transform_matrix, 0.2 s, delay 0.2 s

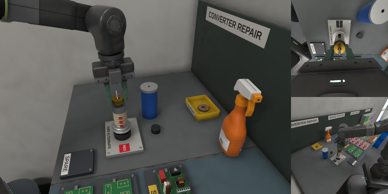R 517 -106 1099, 0 0 -100, 84 -55 0, 36. Base. Camera 212 -501 1434, 61 56 -56, 66 -75 -4
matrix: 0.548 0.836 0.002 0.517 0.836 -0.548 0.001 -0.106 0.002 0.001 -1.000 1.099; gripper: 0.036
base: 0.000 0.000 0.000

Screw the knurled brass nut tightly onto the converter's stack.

matrix: 0.983 0.182 0.001 0.517 0.182 -0.983 -0.001 -0.106 0.001 0.001 -1.000 1.099; gripper: 0.000
